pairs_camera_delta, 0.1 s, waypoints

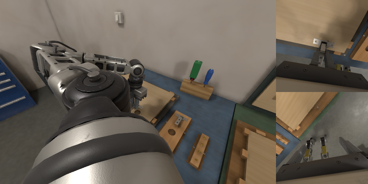R 363 286 53, 0 78 63, 31 60 -74, 110. L -19 70 583, -5 81 58, 77 40 -50, 17. Base. Head 72 39. Camera 1304, 0 -78 -63

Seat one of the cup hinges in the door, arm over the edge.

R: position x=+0 y=+0 z=+0 | L: position x=-64 y=-31 z=+38 rotation rx=-0.4 ry=-0.3 rz=+0.6 grip=-17 | base forward=+0 left=+0 turn_left=+0.0 | head pan=-0.1 tilt=+0.0
